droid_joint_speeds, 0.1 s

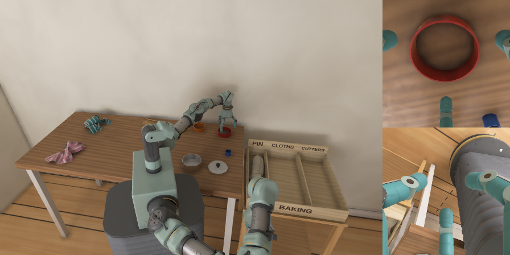R joints 125 60 -96 120 -108 128 38, 365 -290 1041, -1 0 -100, -94 35 1, 49, tips 0 -32 146, 28 16 147, -28 16 146. L joints 105 49 -122 28 -103 109 -70, 541 616 914, 0 0 -100, 98 -19 0, 115, tips 0 66 147, 57 -33 147, -57 -33 147. Torso joints 267. Base. Camera 59 -778 1880, 14 82 -55, 98 -18 -2

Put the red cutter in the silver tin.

[0.00, 0.00, 0.00, 0.00, 0.00, 0.00, 0.00, 0.65, 0.000, 0.000, 0.000, 0.000, 0.000, 0.000, 0.000, 0.000, 0.000, -0.02, 0.01, 0.01, 0.02, 0.01, -0.03, 0.03, 0.18, 0.000, 0.000, 0.000, 0.000, 0.000, 0.000, 0.000, 0.000, 0.000, 0.000, 0.000, 0.000, 0.00]
